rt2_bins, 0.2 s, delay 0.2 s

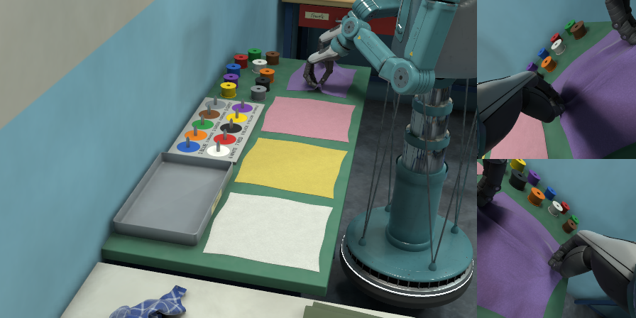R 351 -150 30, 0 0 -100, 100 -10 0, 0, tips 12 49 121, 21 50 124, 3 56 126. L 367 36 27, 0 0 -100, -100 9 0, 0, tips 17 -42 121, 20 -55 124, 4 -57 123. Base. Camera 238 2116 917, 16 -85 -49, -98 -19 2

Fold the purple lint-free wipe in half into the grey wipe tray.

0 128 128 134 128 128 128 255 128 127 129 128 128 128 128 128 128 128 128 135 128 130 128 255 128 127 128 128 129 128 128 129 128 128 128 128
